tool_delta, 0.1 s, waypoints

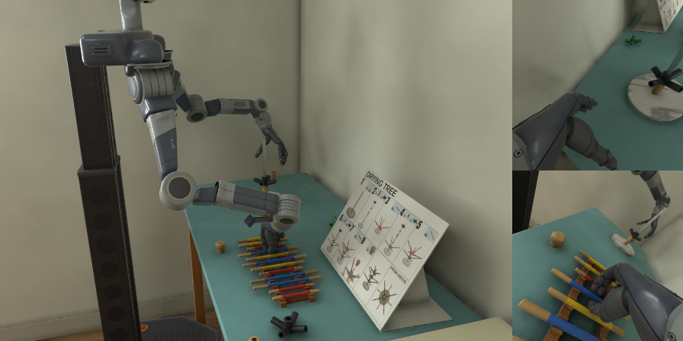R 24 692 1276, -3 99 12, -25 -12 96, 17, tips 15 31 124, 24 63 125, 6 63 125, -10 40 66, -21 39 60. L 44 590 1913, -28 93 -24, -93 -19 33, 96, tips 15 12 123, 21 -106 124, 4 -106 125, -13 -107 122, -28 -104 102. Base. Camera 718, -1 32 95, 100 3 0

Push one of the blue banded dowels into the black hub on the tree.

R500500500499500501501t500500499i500500500m500503500r500500499l500500500 L500500500500500500500 B500500500
